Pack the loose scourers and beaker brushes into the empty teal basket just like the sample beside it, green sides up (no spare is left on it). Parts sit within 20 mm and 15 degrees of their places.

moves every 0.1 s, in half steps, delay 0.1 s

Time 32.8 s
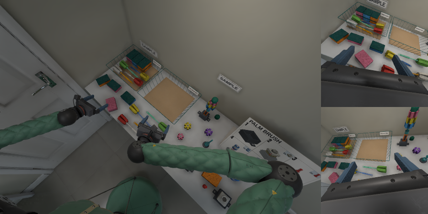C567 R490686308533555577591502459110e593642240 L397709352545555571585500447110e259669258

hold
hold
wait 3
R501496495
R501494495
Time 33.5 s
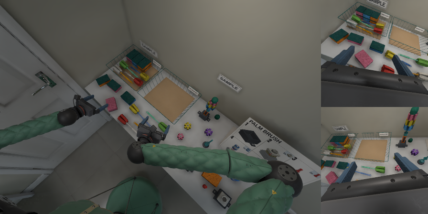C567 R490686308534555576591500459110e593642240 L397709352545555571585500447110e259668258

hold
hold
L502498499500498500478
L508502514500486500500
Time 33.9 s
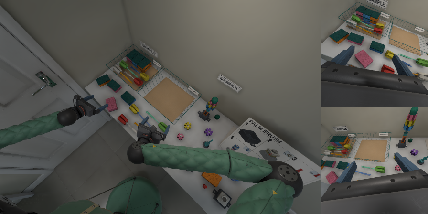C567 R490686308534555576591500459110e593641240 L397709352545555571585500447110e259668258

L517510527500472500500
L518524526500466500500
L510536517501466502500
L505546511501464502500e580622474
